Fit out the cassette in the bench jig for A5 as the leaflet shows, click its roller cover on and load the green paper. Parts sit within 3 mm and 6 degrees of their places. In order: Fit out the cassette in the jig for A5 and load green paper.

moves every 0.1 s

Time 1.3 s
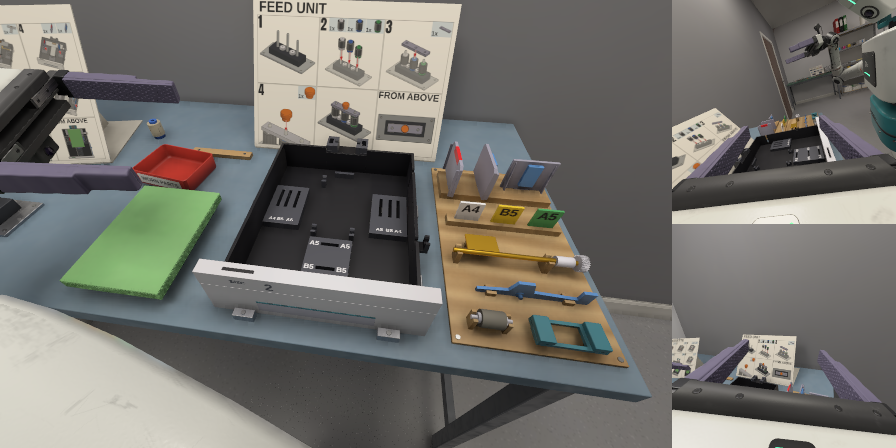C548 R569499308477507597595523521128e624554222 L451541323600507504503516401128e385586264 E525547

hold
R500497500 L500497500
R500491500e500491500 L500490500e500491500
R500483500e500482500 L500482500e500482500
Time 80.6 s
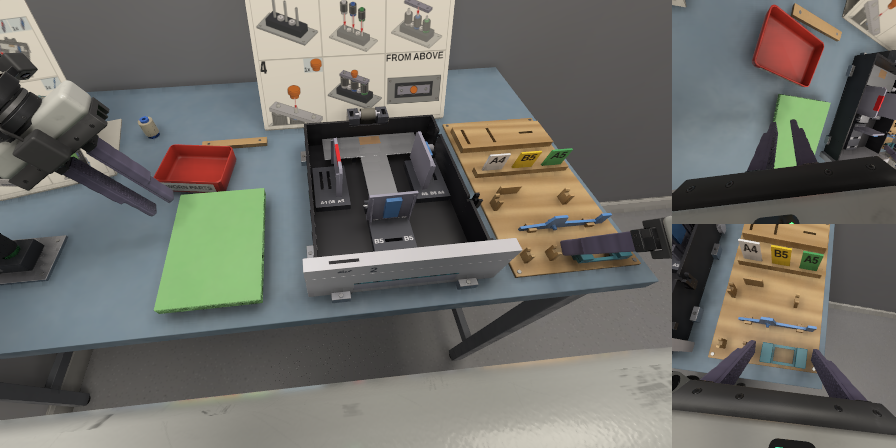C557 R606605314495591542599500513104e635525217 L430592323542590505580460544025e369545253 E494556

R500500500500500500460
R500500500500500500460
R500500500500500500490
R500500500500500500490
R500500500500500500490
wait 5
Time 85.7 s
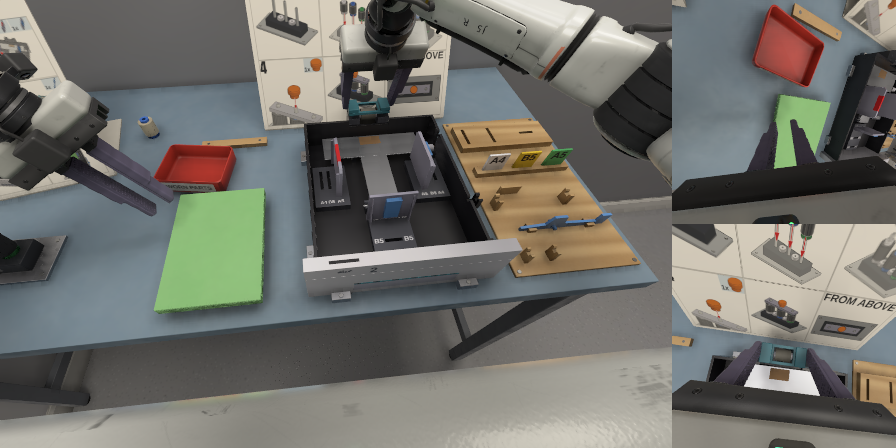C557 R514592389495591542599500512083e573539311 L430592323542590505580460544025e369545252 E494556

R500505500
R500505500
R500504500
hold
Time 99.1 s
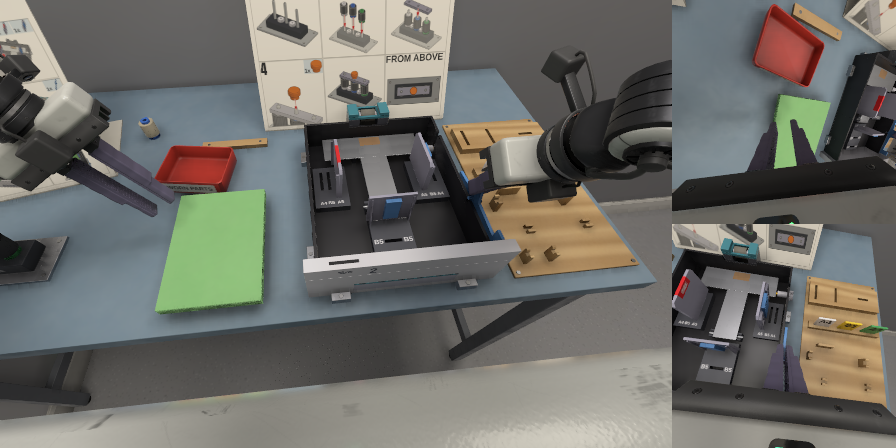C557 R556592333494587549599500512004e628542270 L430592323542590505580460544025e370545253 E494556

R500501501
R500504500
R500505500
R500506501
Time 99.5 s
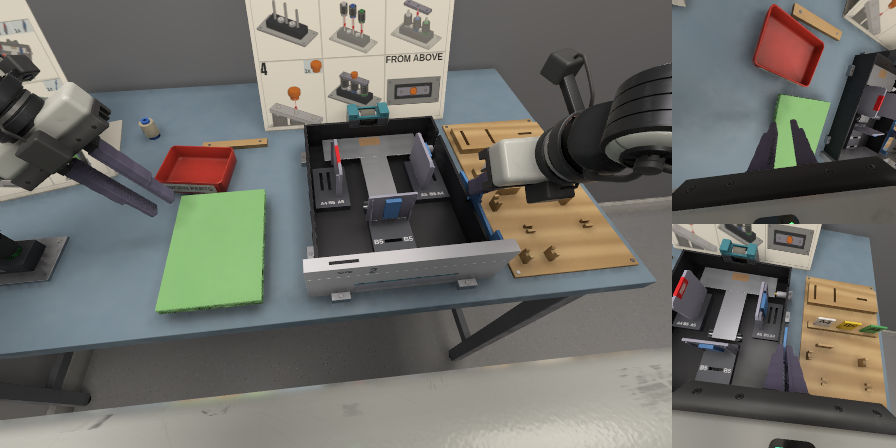C557 R556593333494586550599500511004e628543270 L430592323542590505580460544025e370545253 E494556

R500506502
R501503502
hold
hold
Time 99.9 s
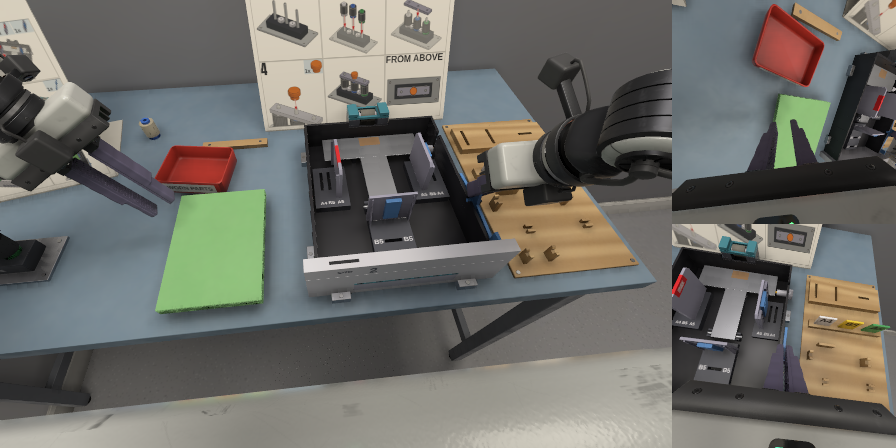C557 R556594333494587550599500512004e629543270 L430592323542590505580460544025e370545253 E494556

R500500501500500500500
hold
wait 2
R500501501500500500516
hold
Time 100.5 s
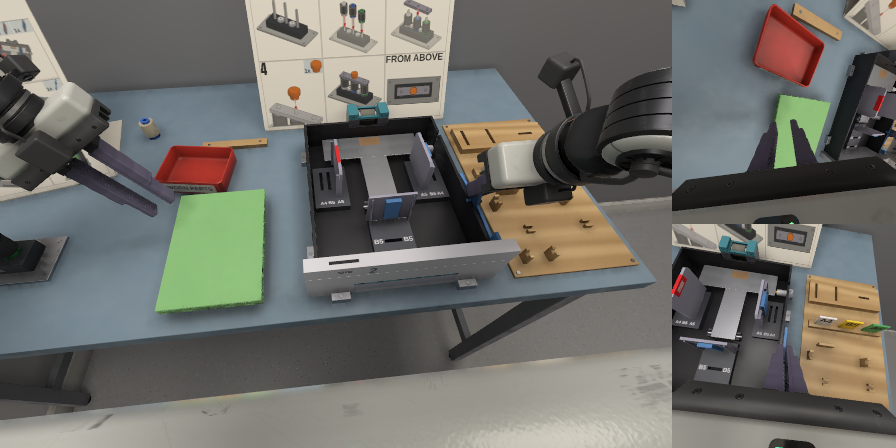C557 R556594333494587549599500512004e628543270 L430592323542590505580460544025e370545253 E494556

hold
hold
hold
hold
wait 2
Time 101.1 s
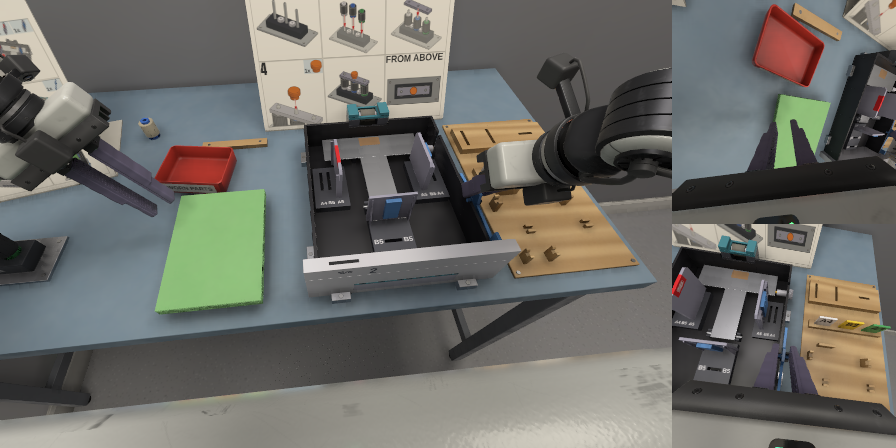C557 R556594333494587549599500512020e628543270 L430592323542590505580460544025e370545253 E494556

R501490500501500500500
R504480502501500500534
R513476508
R524477516
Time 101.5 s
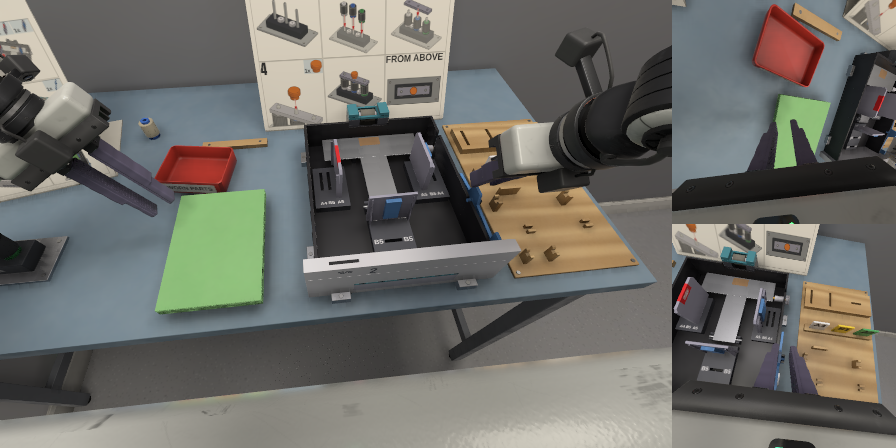C557 R559587335494586550599500512020e629540268 L430592323542590505580460544025e370545253 E494556

R535484521
R543492525
R546498527
R546501528
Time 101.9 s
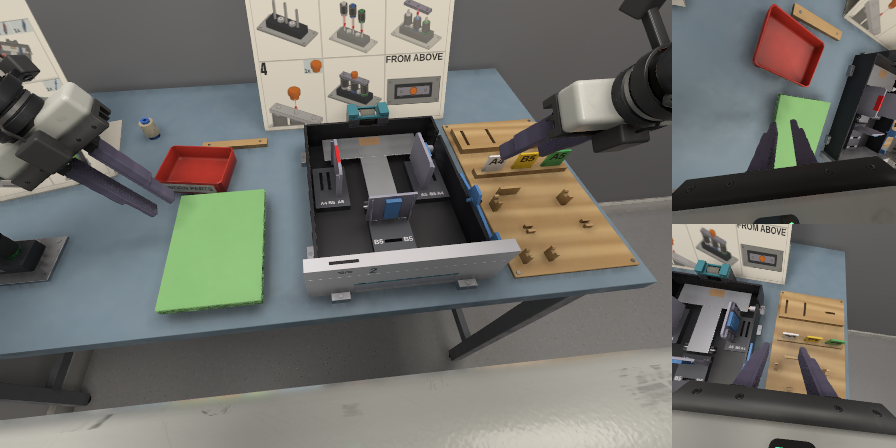C557 R576583346494587550599500512054e633537260 L430592323542590505580460544025e370545253 E494556

R546502528
R545502527
R545505527
R542508525
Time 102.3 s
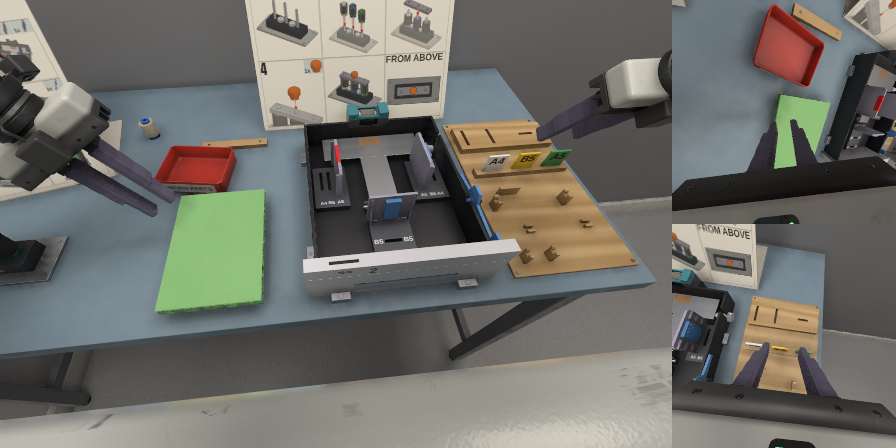C557 R596585358494587549599500512054e634536258 L430592323542590505580460544025e370545253 E494556

R533513520
R523517514
R511517507
R503514502
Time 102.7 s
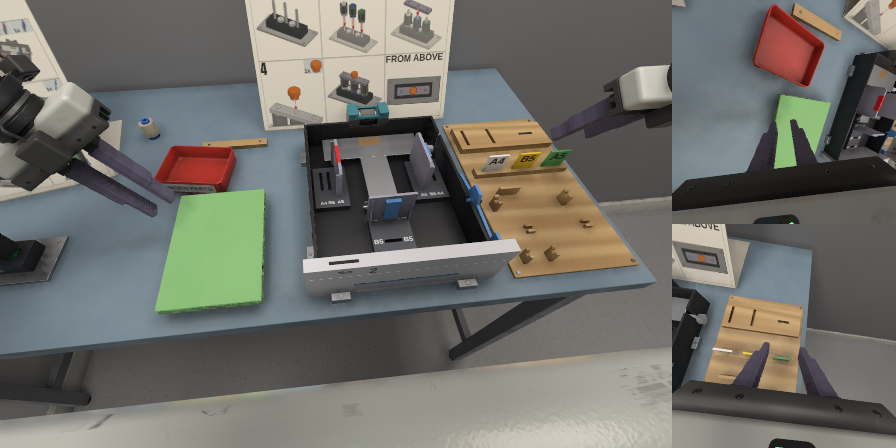C557 R607591364494587550599500512054e633538259 L430592323542590505580460544025e370545253 E494556

R500508500
hold
hold
hold
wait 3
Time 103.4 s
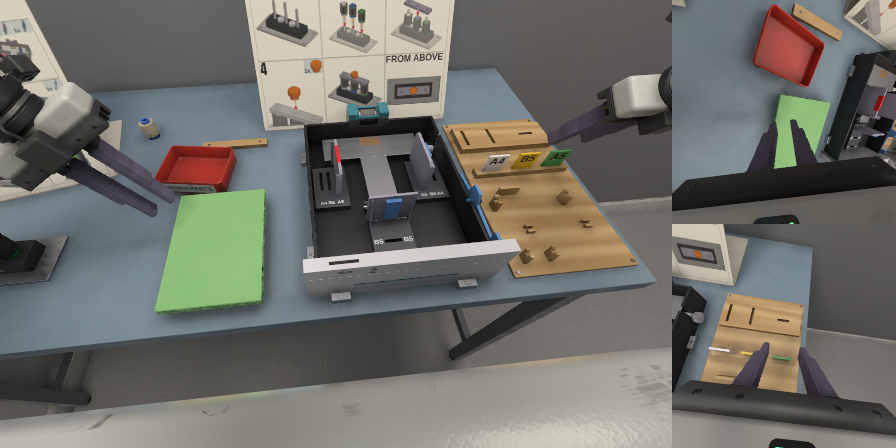C557 R607593364494586550599500512054e633538259 L430592323542590505580460544025e370545253 E494556

R499506500
R499513500
R499518499
R500519499
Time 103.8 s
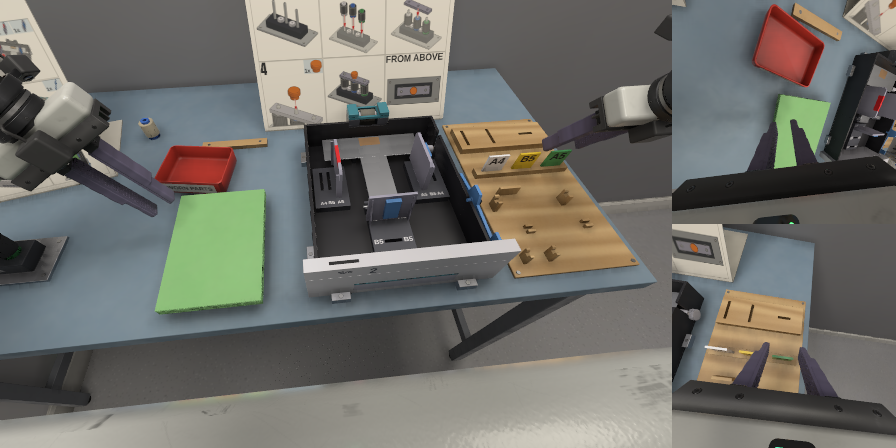C557 R606598364494586550599500512054e633539259 L430592323542590505580460544025e370545253 E494556

R500514500
R500509500
R500504500
hold
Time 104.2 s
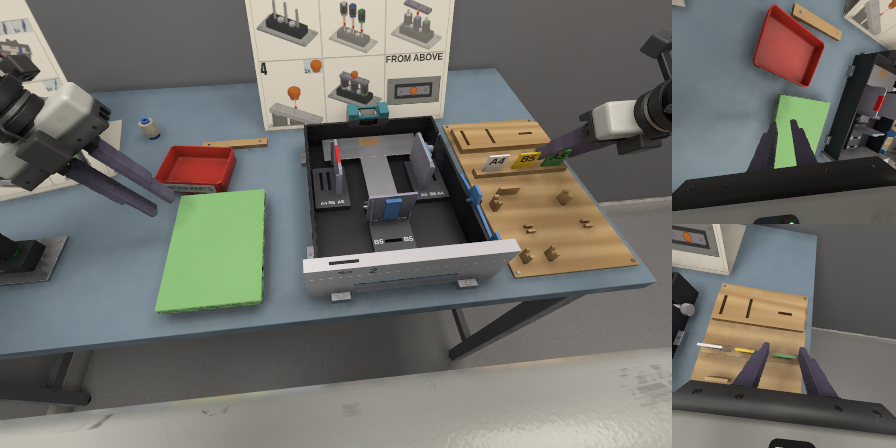C557 R606602364494586550599500512054e633540259 L430592323542590505580460544025e370545253 E494556

hold
R500500500500500500460
R500500500500500500460
R500500500500500500460
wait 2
R500500500500500500461
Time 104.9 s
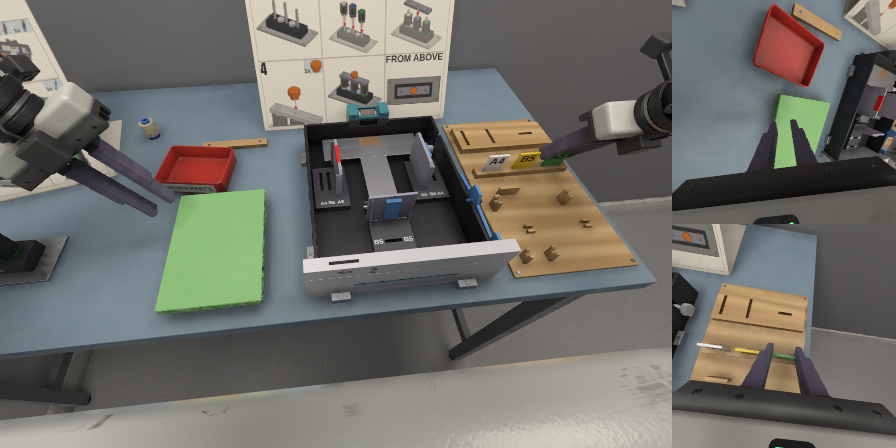C557 R606602364494586550599500512039e633540259 L430592323542590505580460544025e370545253 E494556

hold
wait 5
R500490500
R499478499
R494467497
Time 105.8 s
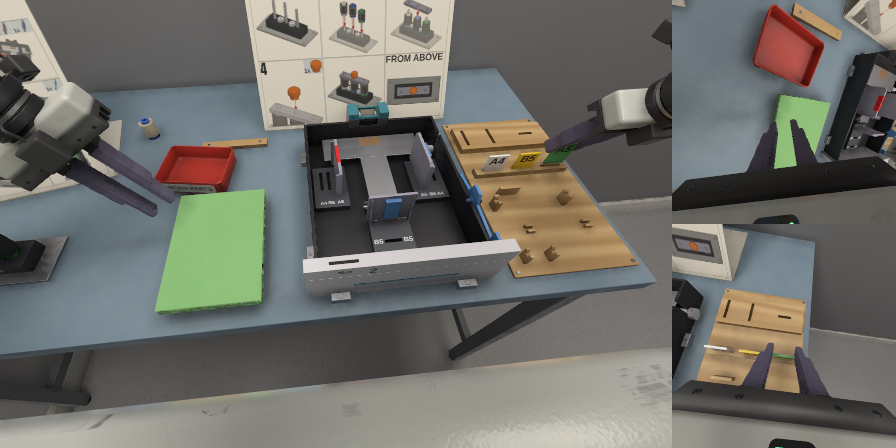C557 R606596364494586550599500512039e633539259 L430592323542590505580460544025e370545253 E494556

R487460494
R476460489
R466466485
R459474482e499496506
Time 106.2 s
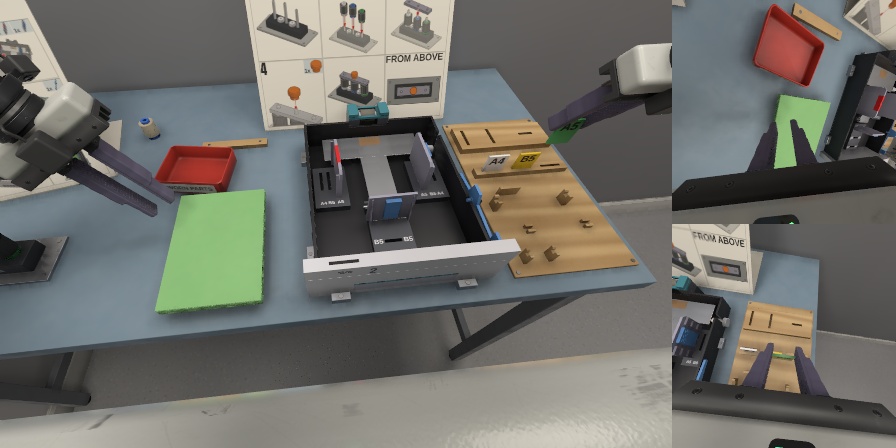C557 R594580358494586551599500511039e633537259 L430592323542590505580460544025e370545253 E494556

R456481479e497496509
R454487477
R453492476
R453494476
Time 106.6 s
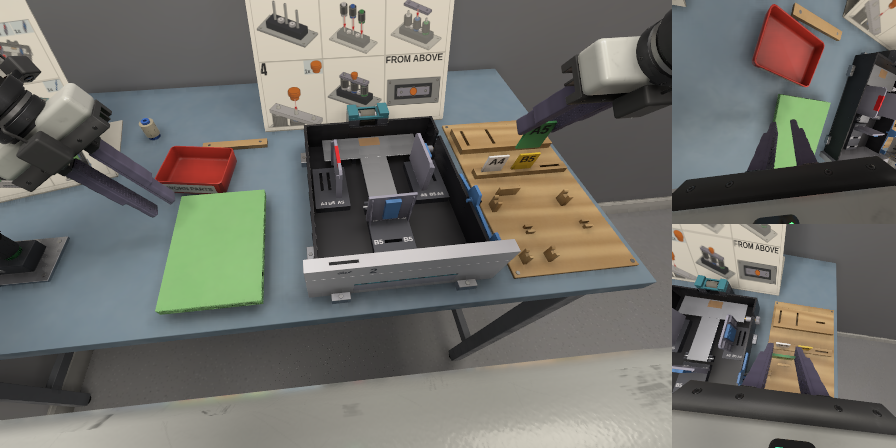C557 R574574348495586551599500511039e631537264 L430593323542590505580460544025e370546253 E494556

R453495476
R453496475
R453496474e483500531
R454496473
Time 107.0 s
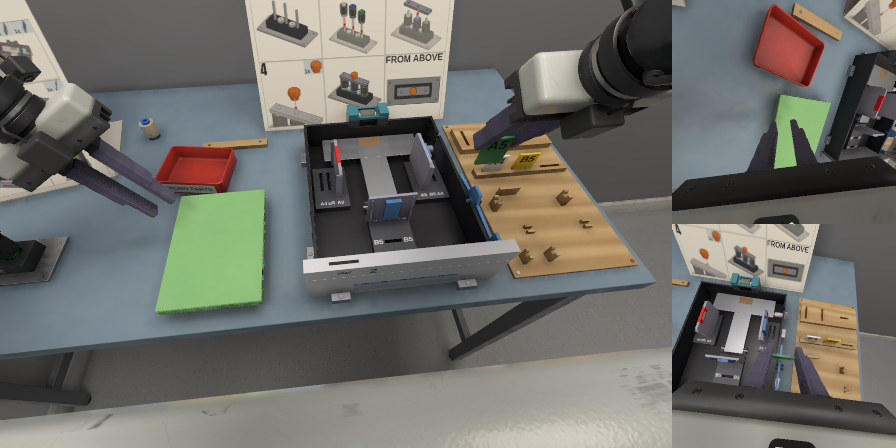C557 R553572336495586551599500511039e625538276 L430593323542590505580460544025e370546253 E494556

R455496472
R455497472
R455497472e466486538
R455498471e463472534 Le500500500
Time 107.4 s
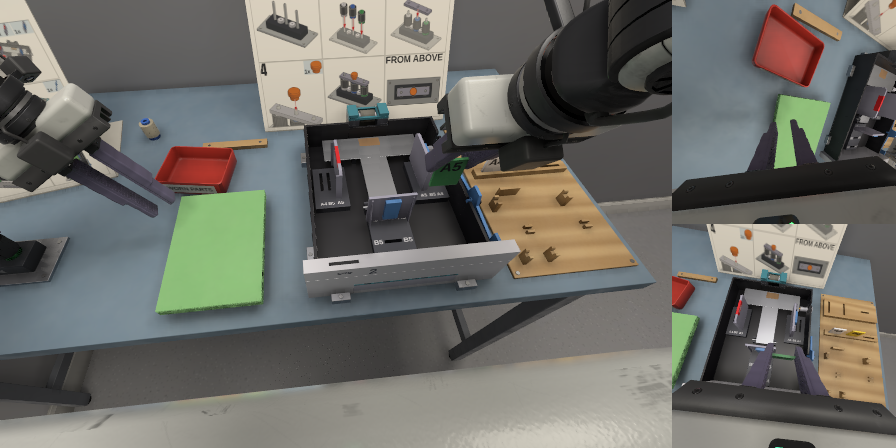C557 R534571324495586551599500511039e611536293 L430593323542590505580460544025e370546253 E494556

R455499470e459465532
R456500469e454460527
R456501469e451455521
R457503469e447457515
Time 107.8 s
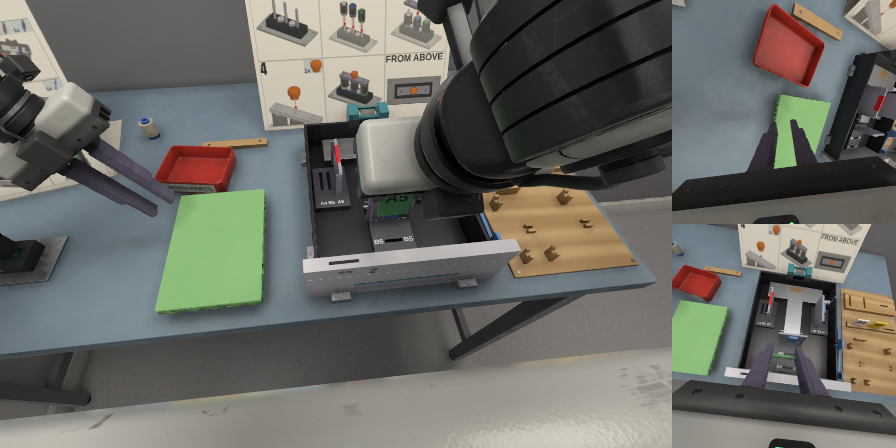C557 R514571310495586551599499511039e590518305 L430592323542590505580460544025e370545253 E494556

R459506469e442470512
R466512474e450485509
R475516481e462487503
R486516489e479492501
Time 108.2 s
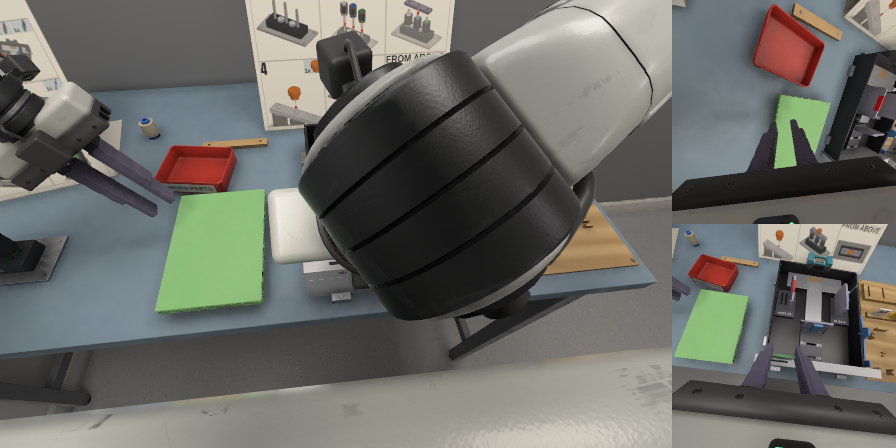C557 R502575301495586551599499511039e568507308 L430592323542590505580460544025e370545253 E494556

R495513496
R499507499
R500502500
hold
hold
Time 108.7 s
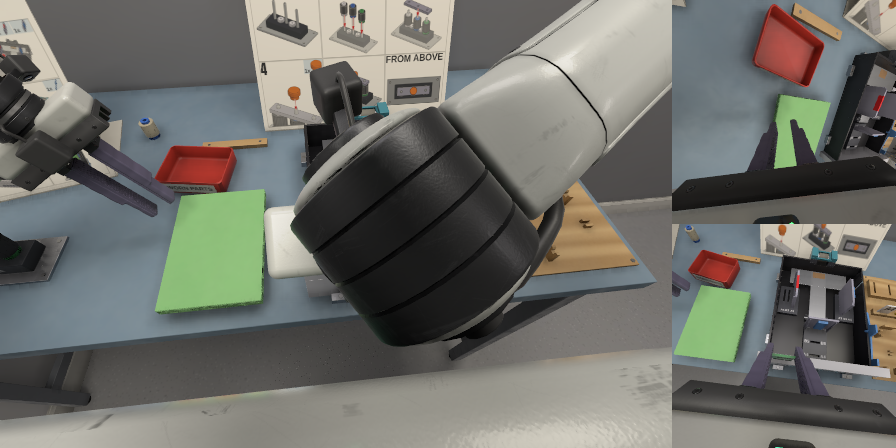C557 R501579300494586550599500512039e565508308 L430593323542590505580460544025e370545253 E494556

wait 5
R500501500
R500504500
R500506500
R500506500
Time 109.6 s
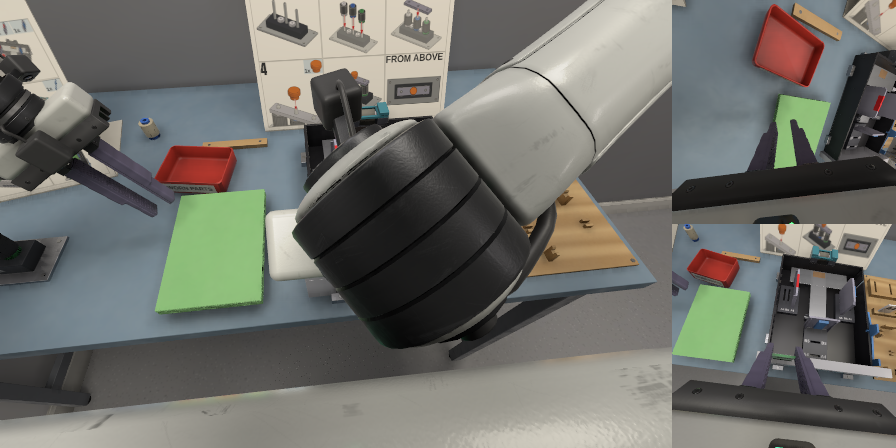C557 R501580300494586550599500512039e565509309 L430593323542590505580460544025e370545253 E494556

R500506500
R500506500
R499506501
R499505501
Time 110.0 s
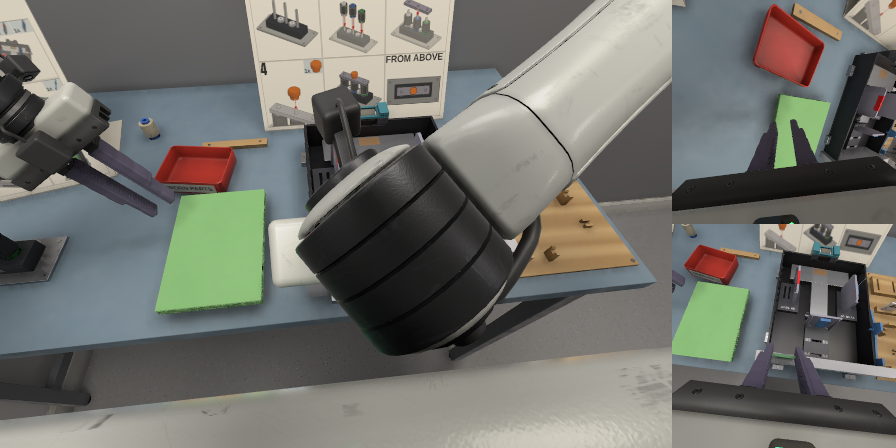C557 R501583300494586550599500512039e564510309 L430593323542590505580460544025e370545253 E494556

R499505501
R499506501
R500506501
R500506500
